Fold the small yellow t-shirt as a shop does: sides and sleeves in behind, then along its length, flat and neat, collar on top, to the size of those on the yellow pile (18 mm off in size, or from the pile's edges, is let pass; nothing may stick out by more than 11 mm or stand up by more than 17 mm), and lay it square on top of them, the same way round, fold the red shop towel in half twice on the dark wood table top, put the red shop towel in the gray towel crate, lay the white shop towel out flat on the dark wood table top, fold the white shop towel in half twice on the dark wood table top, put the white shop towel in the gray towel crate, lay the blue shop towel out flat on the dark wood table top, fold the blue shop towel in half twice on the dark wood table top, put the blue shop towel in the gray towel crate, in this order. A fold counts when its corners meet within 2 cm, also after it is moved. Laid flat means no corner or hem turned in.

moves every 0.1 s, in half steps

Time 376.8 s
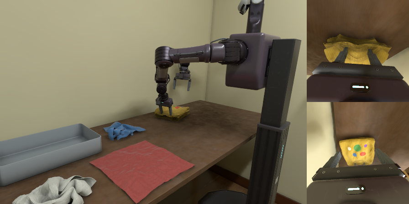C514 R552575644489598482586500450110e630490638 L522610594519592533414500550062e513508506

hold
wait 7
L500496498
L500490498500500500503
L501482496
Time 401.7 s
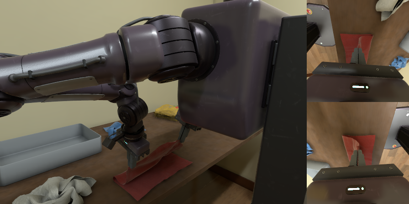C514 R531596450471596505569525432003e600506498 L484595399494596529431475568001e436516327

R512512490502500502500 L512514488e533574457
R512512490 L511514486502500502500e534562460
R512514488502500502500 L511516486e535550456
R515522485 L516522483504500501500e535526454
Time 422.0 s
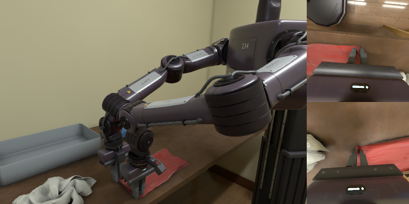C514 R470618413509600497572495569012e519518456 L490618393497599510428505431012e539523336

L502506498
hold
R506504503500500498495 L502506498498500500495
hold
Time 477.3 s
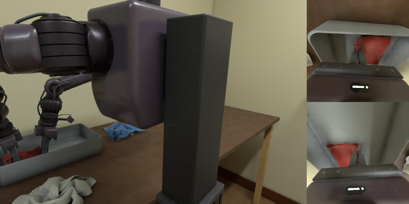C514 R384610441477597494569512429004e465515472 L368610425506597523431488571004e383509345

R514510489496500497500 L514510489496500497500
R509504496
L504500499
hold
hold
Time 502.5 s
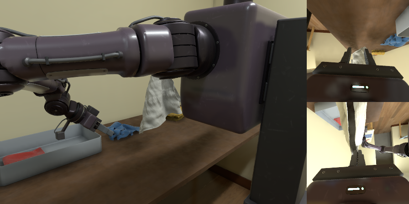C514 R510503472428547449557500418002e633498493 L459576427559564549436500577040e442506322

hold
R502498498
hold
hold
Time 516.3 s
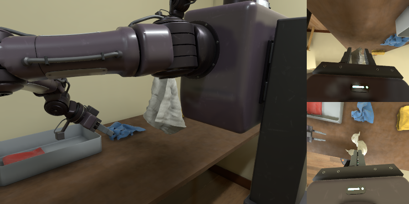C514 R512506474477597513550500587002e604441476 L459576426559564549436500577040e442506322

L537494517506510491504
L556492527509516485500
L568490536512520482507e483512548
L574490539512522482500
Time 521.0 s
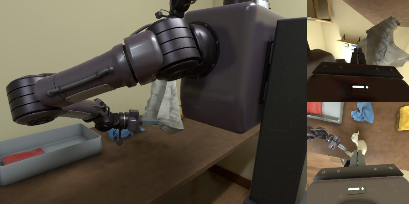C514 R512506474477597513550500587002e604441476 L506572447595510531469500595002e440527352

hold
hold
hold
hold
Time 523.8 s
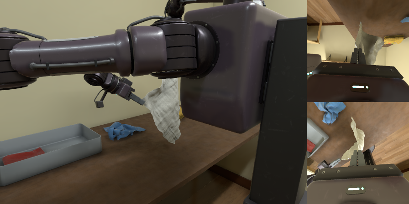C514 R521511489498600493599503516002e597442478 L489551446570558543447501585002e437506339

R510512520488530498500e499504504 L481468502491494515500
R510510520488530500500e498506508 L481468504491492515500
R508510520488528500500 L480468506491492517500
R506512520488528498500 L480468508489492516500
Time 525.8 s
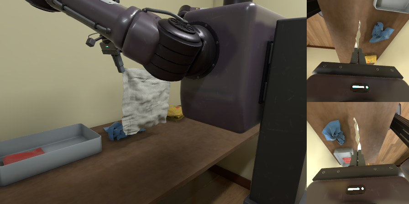C514 R518523511473593473571500430002e605460493 L467523460526593526429500571002e444467366

L501498496
hold
R501498496500502500500
hold
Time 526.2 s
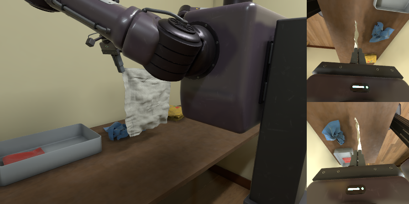C514 R518523511473593473571500429002e605460493 L467523460527593527429500571002e444468366

hold
hold
hold
hold
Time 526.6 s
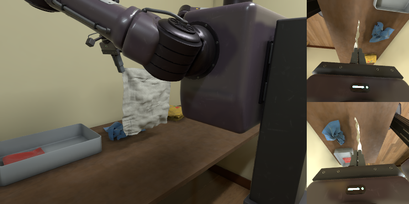C514 R518523511473593473571500429002e605460493 L467523460527593527429500571002e444468366

R499498496 L501498496
hold
R499498496
hold
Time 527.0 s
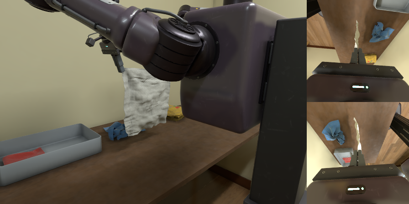C514 R518523511473593473571500429002e605460493 L467523460527593527429500571002e444468366

L501500496
hold
hold
hold
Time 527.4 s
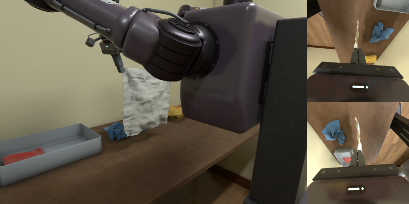C514 R518523511473593473571500429002e605460493 L467523459527593527429500571002e444468366

hold
hold
hold
hold
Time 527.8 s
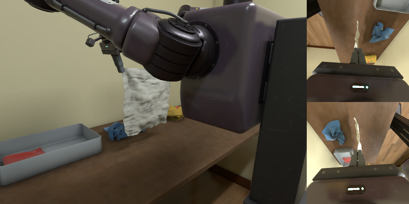C514 R518523511473593473571500429002e605460493 L467523459527593527429500571002e444468366

hold
hold
R488500510 L488498508e508490514
R475500524 L475500522e516478523
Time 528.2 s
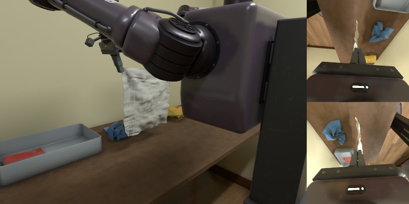C514 R516523513473593473571500429002e603460493 L465522461527593526430500571002e445467367

R462502538 L460502537e524472533
R455506544 L451506543e524480545
R455510544 L451508541e519492549
R462510538502500500500 L459510535
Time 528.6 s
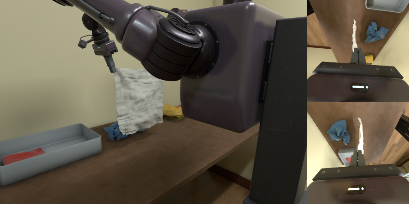C514 R506525523474593473571499429002e590458494 L455524471527593526430500571002e449462375

R470510529 L466512526
R477512522 L476514520
R485516513 L485516513
R493520507 L491520506
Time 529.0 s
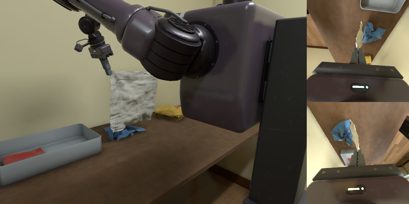C514 R502528527474593473571500430002e581460494 L450528475527593526430500571002e451464381

R498526502502500502500 L496526499502498502500
R503534496503502505500e510532520 L503534496503498505500
R506544491505502505500e520538524 L508544491505500505500
R510552490e526538521 L510552490506500503500
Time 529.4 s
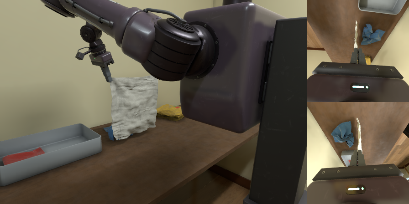C514 R502537527471593476571503429002e585465498 L450537475524593529429496571002e448468379

R511554486505500505500 L511554486506500503500
R513554484507500505500 L511554484505500505500
R520552479507500507500 L518554479507500507500
R526554472507500507500 L526554472509500508500
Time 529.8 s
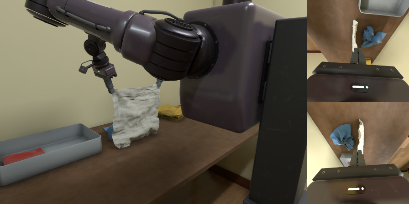C514 R505549524467592480570510430002e595473501 L454549472520592533430490571002e443474374

R533554466508500510500e557544509 L533552466511500508500
R536554462508500510500e562548506 L536554462509498508500
R538554461509500508500e559544501 L536554460508498510500
R536554462509500508500 L536556462508500510500
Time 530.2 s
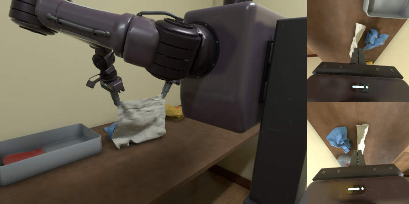C514 R513562516461591486570519431002e609482502 L461561464513591539430480569002e439480365

R536554462510500510500 L534556462509502508500
R536554462510500510500 L534554462511500508500
R536552462510500510500e550546485 L536554462510500510500
R534548464508500510500 L535548464510500510500
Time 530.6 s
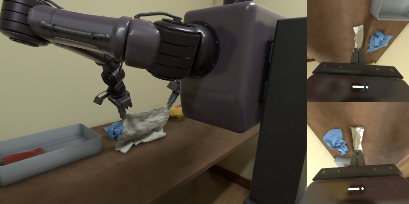C514 R521574508454589492568529432002e622492499 L469574456507589546432471568002e437487360

R521528476 L521530478
R506508491502500502500 L506508491
R500500498 L498500498
hold
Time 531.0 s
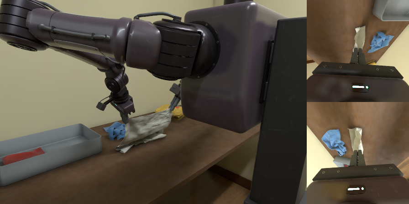C514 R523576507453588493567531433002e626495497 L471576455506588547433469567002e436489358

hold
hold
hold
R502498498
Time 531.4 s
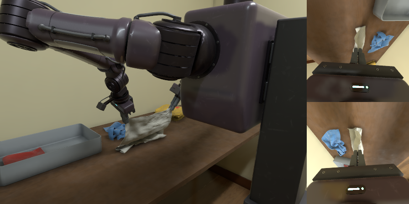C514 R523576507453588493567531433002e627495497 L471576454506588547433469567002e436489358

hold
hold
hold
R500498498502500500500
R503502493 L505504493502500502500
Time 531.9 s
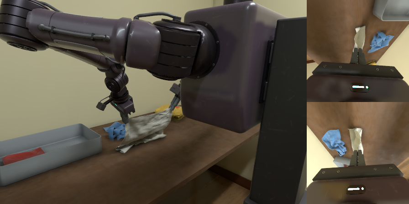C514 R523576507453588494567531433002e627495497 L471576455506588547433469567002e436489358

R518522479505500505500 L518524479505500505500
R533544466508500510500 L531544465509500508500
R541550459510500510500 L541550459510500510500e496532489
R541548459510500510500e547528466 L541548459512500511500e495528495
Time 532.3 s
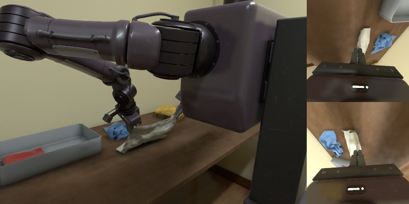C514 R530585500448585499565539435002e635499492 L478585448501585552435461565002e435494356

R538548461510500510500 L538550461510500510500e498532498
R538548461510500510500 L536550460510500510500
R536544462510500510500 L536546462510500510500e501554486
R536546460510500510500e528502473 L538544461510500510500e503570474
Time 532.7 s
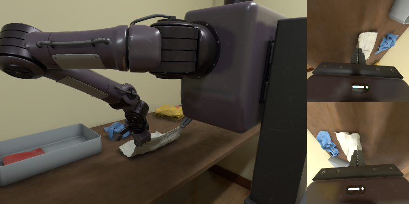C514 R538596492442581505562549438002e644504484 L486596440494581558438451562002e435503354

R536546460510500512500e516492483 L538544461512500511500e507576463
R538544461510500510500e508490491 L538544462513500509500e511574463
R536540462510502510500e502494498 L535542464511500508500e517574477
R536538462510500510500e495500505 L533538466510500510500e520572494
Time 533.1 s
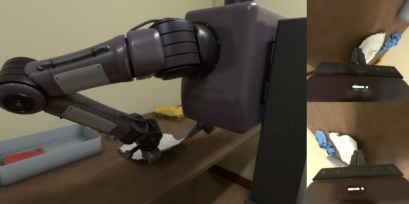C514 R546606483436576511558558442002e647502481 L494606431489576564442443558002e438519348

R535536464510500510500e490504510 L533532466512502511500e526576505
R535530466510500510500 L533528466512500511500e530580504
R535524464507500507500 L531524465508500510500e537578497
R534518464505502505500 L533518466507500507500e539568489
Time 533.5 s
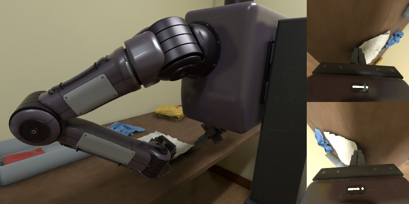C514 R554612476431571515554564446002e645503483 L502613424485571568446436555002e444536348

R534516464505502505500 L533514466505500505500e538558483
R533512466 L529512467505498505500e537552479
R526508472502500502500 L523508474e531538477
R516504481 L518504481e522524482
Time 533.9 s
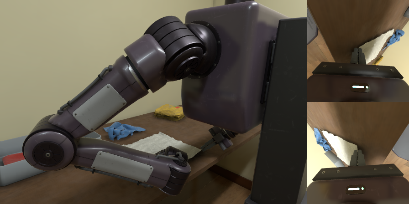C514 R560615470430569517552566447002e644506484 L508615417482569570447433553002e452547343

R508502489502500500500 L508502489
L503500496502500500500
L500498500
hold
hold
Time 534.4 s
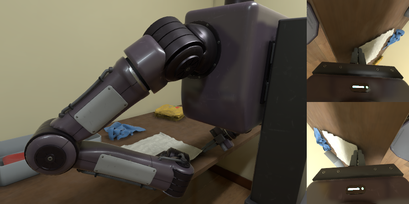C514 R560615469430569517553567447002e644506484 L508615417482569570447433552002e453548342

hold
hold
hold
R498500500 L500500500
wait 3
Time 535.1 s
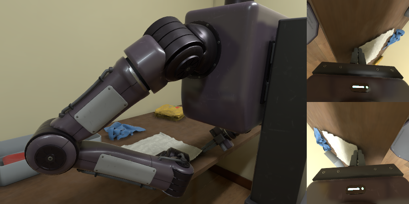C514 R560615469430569517553567447002e643507485 L508615417482569570447433552002e453548342

R498498500500500500510 L498496500500500500510
R498494502500500500516 L496494501500500500516e499496485
R496492501 L496494501e502496480
R496494501 L498496500e501498484
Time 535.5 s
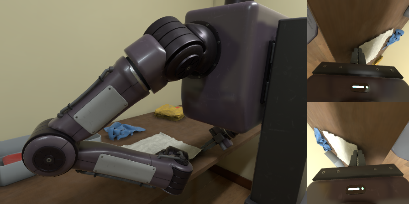C514 R559614470430569517553567447010e644506484 L508614418482569570447433552005e453548340

R498496500 L498496500e500498492
hold
hold
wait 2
R509498498 L500498488
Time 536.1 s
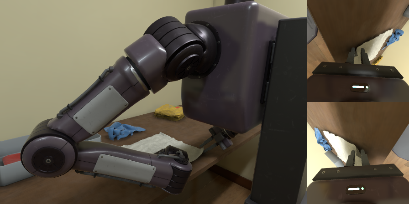C514 R559614470430569517553567447018e644506484 L507614418482569570447433552018e453548339

R518496499498500500503 L498496477498500498503e499490471
R526492503496500497500 L495494471496500497500e501484453
R527488505497500495500e515466485 L494490470495500495500e500476449
R519486506492500488500 L494486478490500490500e493466454
